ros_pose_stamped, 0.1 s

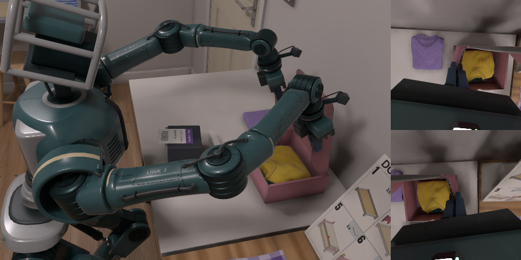R 659 -141 204, 38 3 -92, 19 -98 4, 3. L 655 93 206, 39 -4 -92, -18 -98 -3, 3. Base. Camera 154 -796 830, 20 77 -61, 97 -22 3
right_pose: {position: {x: 0.6590, y: -0.1407, z: 0.2044}, orientation: {x: 0.976, y: 0.096, z: 0.196, w: 0.002}}
right_gripper: {position: 0.0028}
left_pose: {position: {x: 0.6546, y: 0.0928, z: 0.2058}, orientation: {x: 0.976, y: -0.090, z: 0.199, w: 0.002}}
left_gripper: {position: 0.0027}
base: {forward: 0.0000, left: 0.0000, turn_left: 0.000}

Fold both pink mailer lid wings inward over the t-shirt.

right_pose: {position: {x: 0.6593, y: -0.1369, z: 0.2044}, orientation: {x: 0.979, y: 0.053, z: 0.197, w: 0.007}}
right_gripper: {position: 0.0044}
left_pose: {position: {x: 0.6545, y: 0.0886, z: 0.2048}, orientation: {x: 0.980, y: -0.044, z: 0.194, w: 0.005}}
left_gripper: {position: 0.0043}
base: {forward: -0.0001, left: 0.0002, turn_left: 0.000}
